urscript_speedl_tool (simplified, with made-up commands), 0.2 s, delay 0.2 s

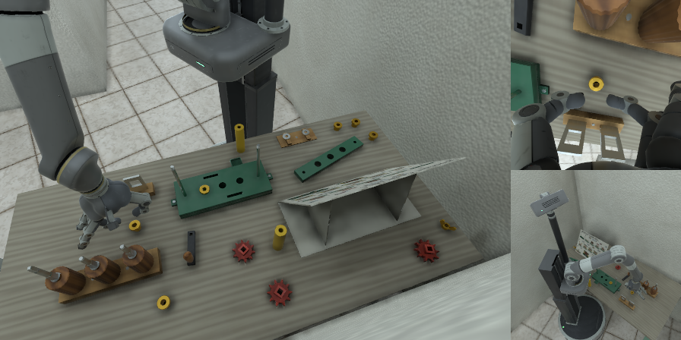R -374 708 312, 1 100 1, -89 2 -46, 34, tips 0 -30 158, 30 124 157, 0 27 160, -30 122 159. Base. Camera 781, 0 83 56, 100 0 0

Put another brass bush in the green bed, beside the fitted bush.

speedl(in_tool([0.000, 0.000, 0.004, 0.00, 0.00, 0.00]), a=5)
rq_move(198)
set_thumb([0.000, 0.000, 0.000])
set_index([0.000, 0.000, 0.000])
set_middle([0.000, 0.000, 0.000])
set_ring([0.000, 0.000, 0.000])
set_base([0.000, 0.000, 0.00])
